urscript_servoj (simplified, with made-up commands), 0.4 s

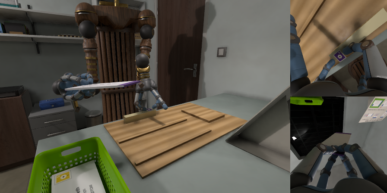R joints 21 -1 3 109 86 -51 -118, 732 -285 234, 87 47 14, -42 57 70, 6, tips 0 -13 177, 11 -3 176, -1 12 177, -12 2 177. L joints -48 15 25 109 -15 -110 117, 617 24 45, 25 4 -97, 19 -98 1, 41, tips 0 30 162, 146 0 158, 0 -30 162, -144 0 159. Torso joints 393. Base. Camera 1309 -275 330, -90 35 -26, 37 93 -2
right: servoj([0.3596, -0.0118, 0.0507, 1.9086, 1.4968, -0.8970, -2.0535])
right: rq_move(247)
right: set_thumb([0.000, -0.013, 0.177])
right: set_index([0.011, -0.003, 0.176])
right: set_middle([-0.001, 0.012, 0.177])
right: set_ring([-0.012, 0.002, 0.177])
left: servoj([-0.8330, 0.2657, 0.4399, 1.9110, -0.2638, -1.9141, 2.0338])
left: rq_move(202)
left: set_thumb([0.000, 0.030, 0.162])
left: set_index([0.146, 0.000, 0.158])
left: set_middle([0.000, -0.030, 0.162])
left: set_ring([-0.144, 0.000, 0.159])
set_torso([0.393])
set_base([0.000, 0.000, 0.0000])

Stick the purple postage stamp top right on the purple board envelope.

right: servoj([0.3595, -0.0117, 0.0506, 1.9083, 1.4988, -0.8964, -2.0549])
right: rq_move(255)
right: set_thumb([-0.005, 0.017, 0.154])
right: set_index([-0.021, 0.019, 0.150])
right: set_middle([0.006, -0.029, 0.141])
right: set_ring([0.028, -0.019, 0.142])
left: servoj([-0.8329, 0.2627, 0.4392, 1.9106, -0.2649, -1.9114, 2.0324])
left: rq_move(215)
left: set_thumb([0.000, 0.024, 0.163])
left: set_index([0.146, 0.000, 0.157])
left: set_middle([0.000, -0.025, 0.162])
left: set_ring([-0.146, 0.000, 0.157])
set_base([0.000, 0.000, -0.0002])
